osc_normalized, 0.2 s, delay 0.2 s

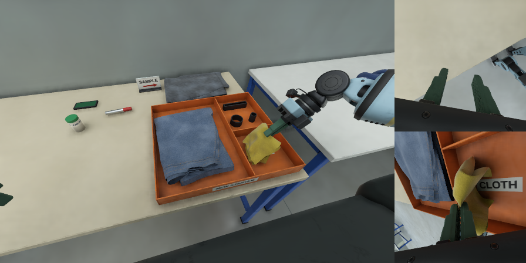R 454 -342 124, 1 62 -79, -2 -79 -62, 4. L 395 361 192, 7 -6 -100, -71 -71 0, 40. Base. Head -14 48. Camera 176 -19 520, 65 -16 -74, -24 -97 0

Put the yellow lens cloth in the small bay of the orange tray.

[-0.003, -0.076, -0.066, 0.009, 0.001, 0.001, 0.90, 0.000, 0.000, 0.000, 0.000, 0.000, 0.000, 0.27, 0.000, 0.000, 0.000, 0.000, 0.000]
